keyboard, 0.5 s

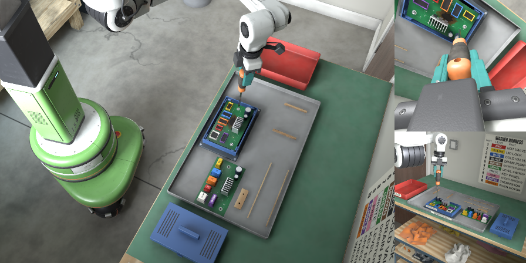R 150 948 762, -2 100 1, -24 -2 97, 31. Base. Camera 1187, -1 86 51, 100 1 0

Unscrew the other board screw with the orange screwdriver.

> d4 f19 w16 k1 e27 j1 x31
